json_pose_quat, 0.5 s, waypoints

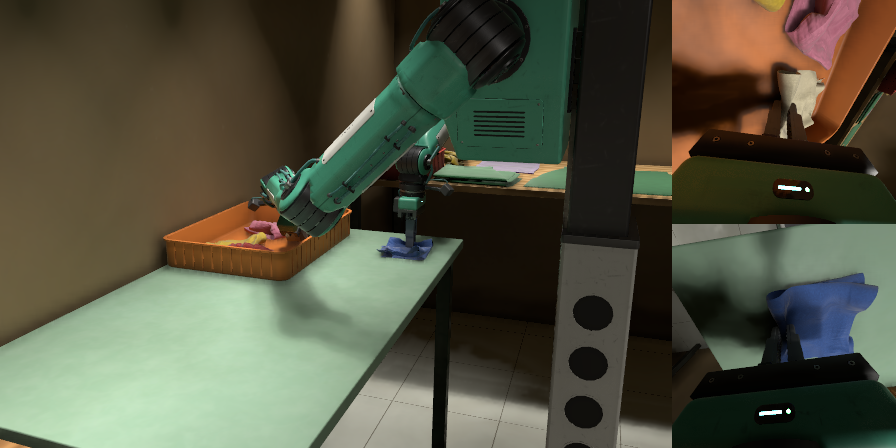R 317 -321 15, 0 5 -100, -5 100 5, 9. L 575 -240 30, 0 -65 -76, 0 -76 65, 10. Base. Camera -103 1239 489, 36 -90 -26, -93 -37 -1
{"right": {"position": [0.317, -0.321, 0.015], "rotation": [0.003, -0.023, 0.999, 0.027], "gripper": 0.009}, "left": {"position": [0.575, -0.240, 0.030], "rotation": [0.348, 0.937, 0.000, -0.002], "gripper": 0.010}, "base": [0.000, 0.000, 0.000]}

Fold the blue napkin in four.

{"right": {"gripper": 0.007}, "left": {"position": [0.576, -0.247, 0.029], "rotation": [0.348, 0.937, 0.001, -0.001], "gripper": 0.007}}
